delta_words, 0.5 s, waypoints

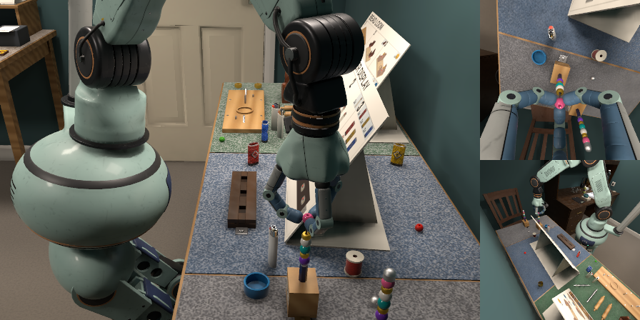R 95 392 538, 0 100 0, 96 0 -29, 12, tips 0 -15 132, 12 7 132, -12 6 131. Base. Camera 548, 0 47 88, 100 0 0

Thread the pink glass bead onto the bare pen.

R down 19 close 12t500501499i497499498m504499498 B500500500
